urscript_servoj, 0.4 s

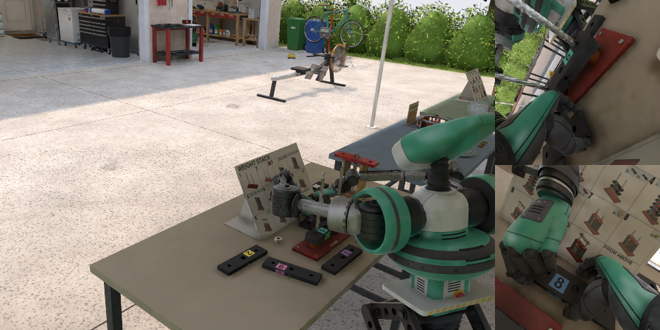R joints 95 19 -96 76 82 -40 27, 597 84 22, -12 20 -97, 79 61 3, 69, tips 15 5 125, 21 89 126, 4 89 126, -12 90 121, -27 88 110. L joints 94 38 -94 67 128 -87 -130, 546 156 15, 17 -26 -95, 84 54 0, 33, tips 14 -11 125, 14 -75 125, 6 -44 68, -10 -40 61, -21 -40 55. Torso joints 185. Base. Camera -878 991 907, 86 -34 -37, -35 -94 5
servoj([1.6630, 0.3319, -1.6839, 1.3347, 1.4311, -0.7007, 0.4725]) # right
rq_move(73) # right
set_thumb([0.015, 0.005, 0.125]) # right
set_index([0.021, 0.089, 0.126]) # right
set_middle([0.004, 0.089, 0.126]) # right
set_ring([-0.012, 0.090, 0.121]) # right
set_little([-0.027, 0.088, 0.110]) # right
servoj([1.6424, 0.6712, -1.6373, 1.1648, 2.2406, -1.5121, -2.2665]) # left
rq_move(166) # left
set_thumb([0.014, -0.011, 0.125]) # left
set_index([0.014, -0.075, 0.125]) # left
set_middle([0.006, -0.044, 0.068]) # left
set_ring([-0.010, -0.040, 0.061]) # left
set_little([-0.021, -0.040, 0.055]) # left
set_torso([0.185])
set_base([0.000, 0.000, 0.0000])

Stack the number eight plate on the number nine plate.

rq_move(71) # right
set_middle([0.004, 0.088, 0.125]) # right
set_little([-0.028, 0.091, 0.108]) # right
servoj([1.6482, 0.6682, -1.6353, 1.1646, 2.2399, -1.5163, -2.2619]) # left
rq_move(206) # left
set_thumb([0.018, -0.051, 0.114]) # left
set_index([0.020, -0.038, 0.111]) # left
set_middle([0.006, -0.044, 0.065]) # left
set_ring([-0.010, -0.041, 0.057]) # left
set_little([-0.021, -0.040, 0.053]) # left
set_base([0.000, 0.000, -0.0002])
